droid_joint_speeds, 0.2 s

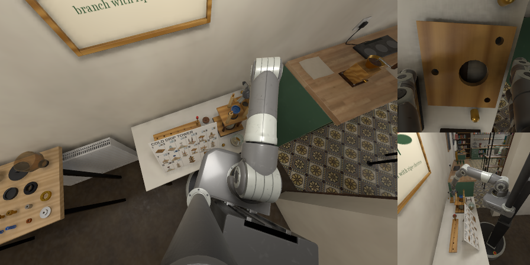R joints -8 74 -15 69 11 46 25, 712 -11 51, 0 0 -100, 63 -78 0, 152, tips 0 -93 176, 30 90 180, 0 90 178, -30 91 178. Torso joints 893. Base. Head 17 69. Camera -6 173 996, 35 10 -93, 29 -96 0

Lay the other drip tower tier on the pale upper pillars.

[0.01, 0.13, 0.02, -0.10, 0.02, -0.04, 0.02, 0.00, 0.000, 0.000, 0.000, 0.000, 0.000, 0.000, 0.000, 0.000, 0.000, 0.000, 0.000, 0.000, 0.000, 0.000, 0.000, 0.00, 0.00, 0.00]
